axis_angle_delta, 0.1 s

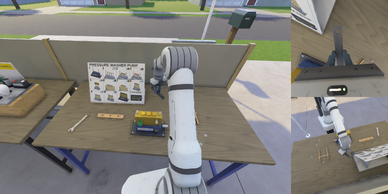R 660 -78 139, 0 0 -100, 36 -93 0, 25. Base. Camera 6 135 703, 73 -13 -67, -18 -98 0

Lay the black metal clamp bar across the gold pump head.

position: -4.2 2.2 2.3; rotation: 0.00 0.00 1.00 10.5; gripper: 0.0
base: 0.0 0.0 0.0
